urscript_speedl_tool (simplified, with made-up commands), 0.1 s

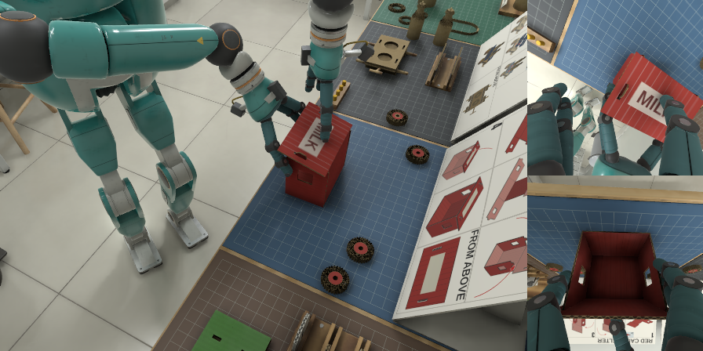R 59 577 565, 58 76 -28, 39 5 92, 117, tips 0 -69 146, 12 61 149, -12 70 148. L 101 530 618, 0 100 -1, 5 -1 -100, 126, tips 0 73 146, 12 -74 146, -12 -74 148. Base. Camera 662, -1 76 65, 100 1 0

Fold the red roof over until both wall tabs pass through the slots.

right: speedl(in_tool([0.000, 0.000, 0.000, 0.00, 0.00, 0.00]), a=5)
right: rq_move(22)
right: set_thumb([0.000, 0.000, 0.000])
right: set_index([0.000, 0.000, 0.000])
right: set_middle([0.000, 0.000, 0.000])
left: speedl(in_tool([0.003, -0.028, -0.101, 0.00, 0.00, 0.00]), a=5)
left: rq_move(0)
left: set_thumb([0.000, 0.022, -0.004])
left: set_index([0.000, 0.000, 0.000])
left: set_middle([0.000, 0.000, 0.000])
set_base([0.000, 0.000, 0.00])
